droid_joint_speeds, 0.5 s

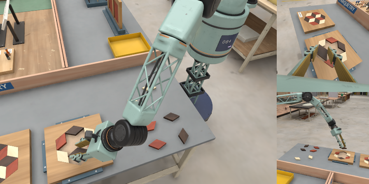R joints 54 76 64 114 -42 -61, 493 -985 119, -34 -58 -74, -86 51 0, 46. Torso joints 345. Base. Camera 892 -891 928, -60 25 -76, 34 94 5

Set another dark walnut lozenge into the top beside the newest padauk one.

[0.01, 0.01, -0.05, 0.04, 0.00, -0.06, 0.79, 0.000, 0.000, 0.000, 0.000]
